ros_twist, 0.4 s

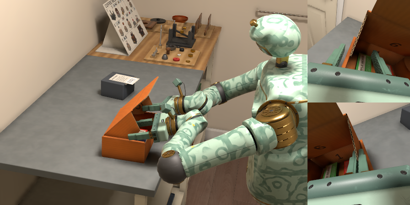R 559 -79 967, 97 -2 -26, -5 -99 -9, 2. L 549 109 968, 96 12 -26, 15 -98 10, 67. Base. Camera 131 1560 1781, 21 -88 -42, -96 -26 5

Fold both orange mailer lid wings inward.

right_twist: {linear: {x: 0.000, y: 0.000, z: 0.000}, angular: {x: 0.00, y: 0.00, z: 0.00}}
right_gripper: {position: 0.000}
left_twist: {linear: {x: -0.028, y: -0.002, z: 0.007}, angular: {x: 0.01, y: 0.00, z: 0.01}}
left_gripper: {position: 0.066}
cmd_vel: {linear: {x: 0.000, y: 0.000}, angular: {z: 0.000}}
